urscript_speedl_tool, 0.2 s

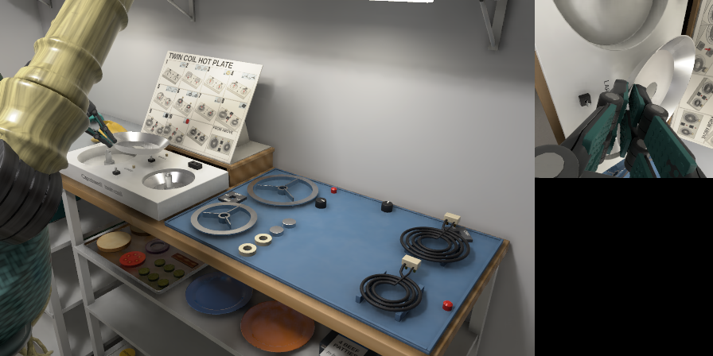R -446 428 1226, 51 81 29, 70 -58 41, 5. Base. Camera 1444, 0 41 91, 100 0 0

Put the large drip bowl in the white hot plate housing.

speedl(in_tool([0.208, -0.078, -0.083, 0.05, 0.10, -0.15]), a=5)
rq_move(255)
set_base([0.000, 0.000, 0.00])
